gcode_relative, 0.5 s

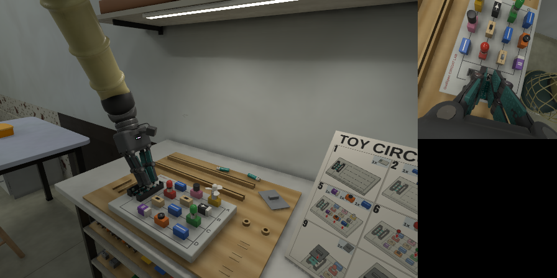R 722 -354 884, -17 -34 -92, -89 46 0, 13. Camera 197 -602 1213, 93 12 -35, 13 -99 1

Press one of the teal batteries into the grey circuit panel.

G91 G1 X0.4 Y1.6 Z-12.2 A0.0 B0.0 C0.0 S6.6
